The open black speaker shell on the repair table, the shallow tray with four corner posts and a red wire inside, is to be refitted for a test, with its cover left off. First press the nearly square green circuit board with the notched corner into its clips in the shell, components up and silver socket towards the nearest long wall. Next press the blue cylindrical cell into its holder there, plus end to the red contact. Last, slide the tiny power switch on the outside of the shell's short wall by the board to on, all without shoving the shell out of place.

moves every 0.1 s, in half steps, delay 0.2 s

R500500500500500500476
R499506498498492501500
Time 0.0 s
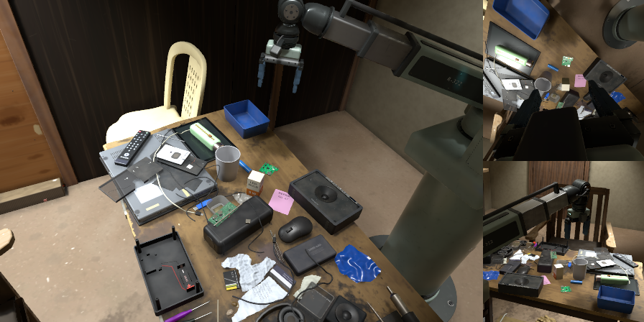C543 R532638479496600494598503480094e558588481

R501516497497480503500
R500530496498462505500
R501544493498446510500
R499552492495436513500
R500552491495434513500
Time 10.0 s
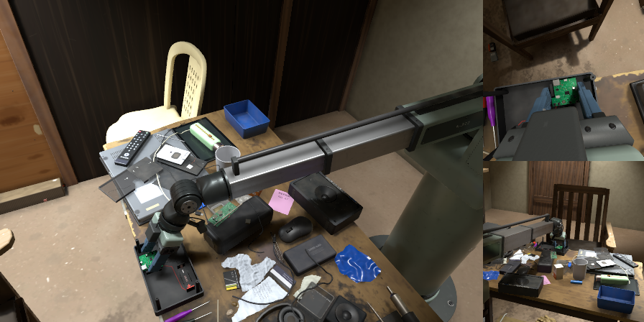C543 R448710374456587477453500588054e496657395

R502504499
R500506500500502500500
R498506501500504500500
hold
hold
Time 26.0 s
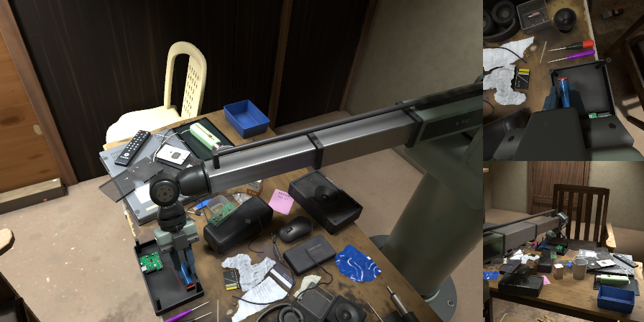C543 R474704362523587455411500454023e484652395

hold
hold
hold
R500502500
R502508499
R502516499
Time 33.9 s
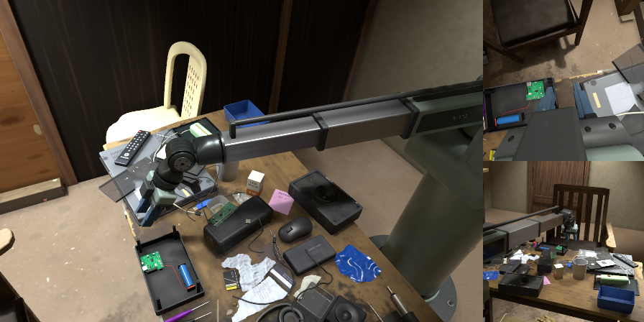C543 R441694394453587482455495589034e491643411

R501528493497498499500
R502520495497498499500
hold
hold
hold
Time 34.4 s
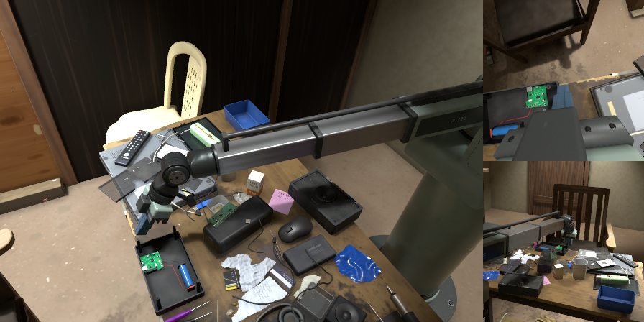C543 R439703390455586477455500589000e489651410

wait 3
R501510502
R503520501500502500500
R503528501
R502526499502502499500
R502522499
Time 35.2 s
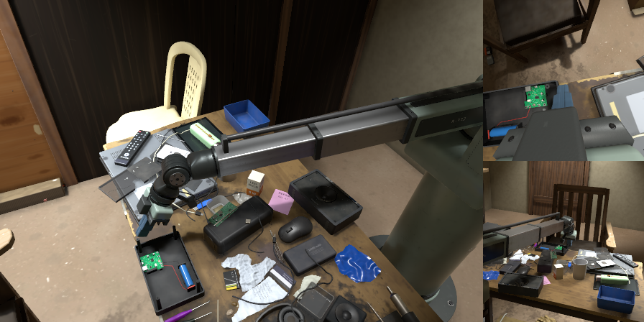C543 R439705390455587477455500589000e489653410

R501516497
R502512499
R503510501
R505508502
R505508502
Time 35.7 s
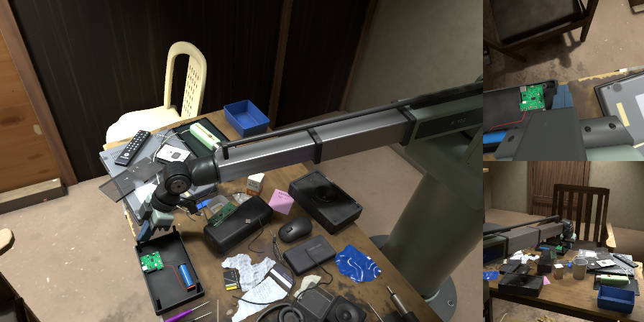C543 R440710390455587478456499590000e489657409

R505508502
hold
hold
hold
R501502502
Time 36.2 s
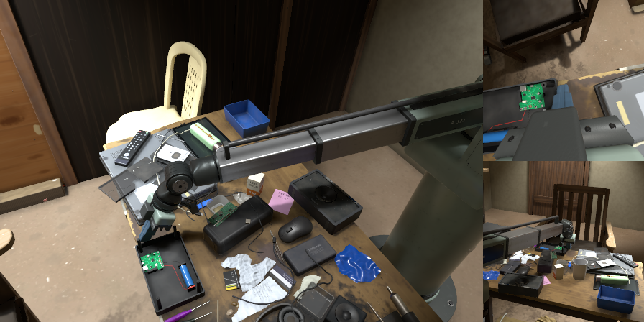C543 R440710390455586478456500590000e490657410

R502492504
R499460512503500501500
R497426519506502504540
R512408532509502505540
R531412545509502505540
R546422554507502506540
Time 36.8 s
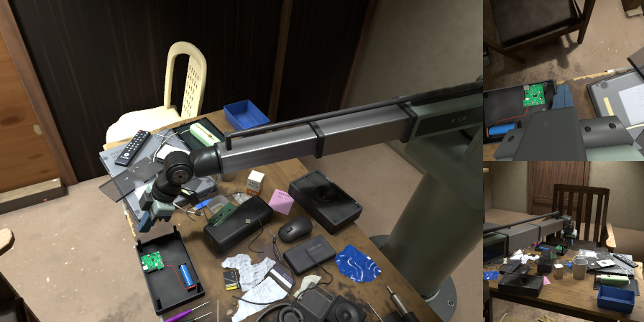C543 R440700393453586481457497590000e491650410

R553434556506504504540
R543452544506502504540
R530470528505502502539
R511486510
R503494503
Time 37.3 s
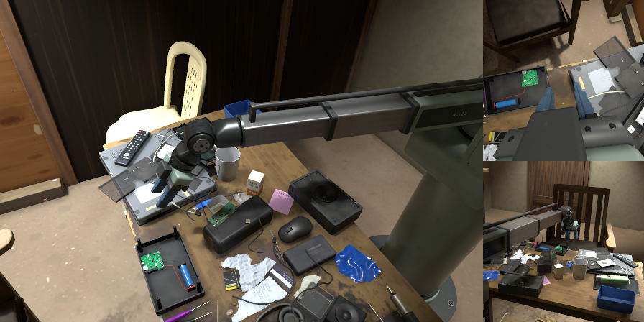C543 R451683405450586487458490590044e503634419

hold
hold
R500500500
hold
hold
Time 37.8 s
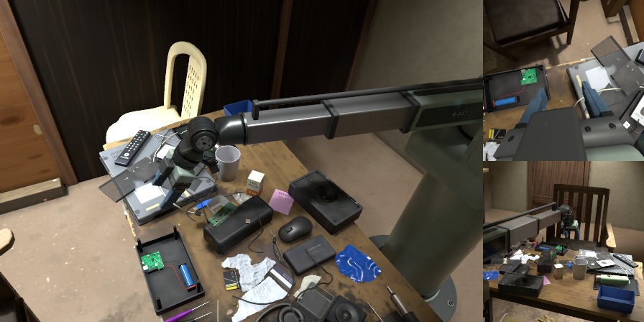C543 R452682406450586488459489591070e505632419

hold
hold
hold
hold
hold
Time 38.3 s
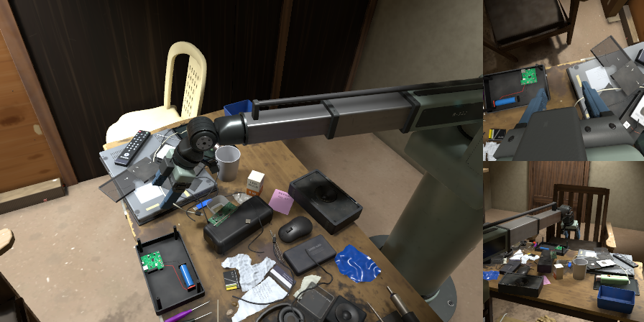C543 R452682406450586488459489591070e505632419

done
